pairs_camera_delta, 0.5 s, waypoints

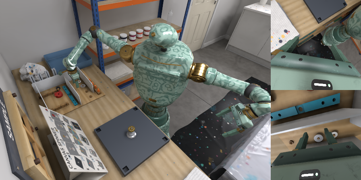R -472 -47 1285, -5 72 69, -62 -56 55, 56. L 434 172 810, -59 53 61, 13 -68 72, 110. Base. Camera 934, 4 -73 -68

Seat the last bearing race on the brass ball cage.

R: position x=+36 y=-4 z=+35 rotation rx=-0.3 ry=+0.3 rz=-0.3 | L: position x=+0 y=+0 z=+0 | base forward=+0 left=+0 turn_left=+0.0
